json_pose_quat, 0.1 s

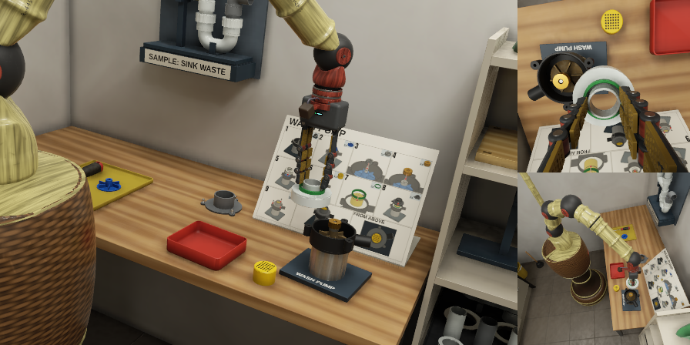R 519 -448 220, -1 0 -100, 18 98 0, 42. Base. Camera -635 -738 666, 88 32 -36, 38 -92 11
{"arm": {"position": [0.519, -0.448, 0.220], "rotation": [0.003, -0.089, -0.996, 0.001], "gripper": 0.042}, "base": [0.000, 0.000, 0.000]}

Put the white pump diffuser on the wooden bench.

{"arm": {"position": [0.541, -0.398, 0.186], "rotation": [0.001, -0.088, -0.996, -0.002], "gripper": 0.039}}
